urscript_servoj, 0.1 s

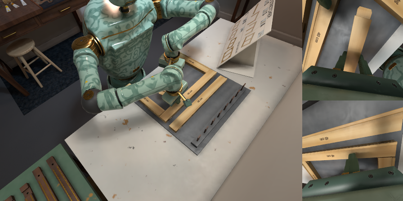R joints 109 32 -81 94 -116 103 30, 583 -89 47, 0 25 -97, 0 -97 -25, 0. L joints 122 13 -91 105 -113 107 -16, 470 -5 58, 1 0 -100, -96 -28 0, 35. Torso joints 130. Base. Camera 835 -448 688, -44 36 -82, 70 71 -7
servoj([1.9106, 0.5503, -1.4165, 1.6404, -2.0209, 1.8006, 0.5306]) # right
rq_move(255) # right
servoj([2.1303, 0.2279, -1.5937, 1.8297, -1.9706, 1.8695, -0.2841]) # left
rq_move(174) # left
set_torso([0.130])
set_base([0.000, 0.000, 0.0000])

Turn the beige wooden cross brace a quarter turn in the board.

servoj([1.9065, 0.5494, -1.4181, 1.6377, -2.0218, 1.7976, 0.5294]) # right
servoj([2.0904, 0.2368, -1.5491, 1.8660, -2.0247, 1.9276, 0.1146]) # left
rq_move(196) # left
set_torso([0.132])
set_base([0.000, 0.000, 0.0001])
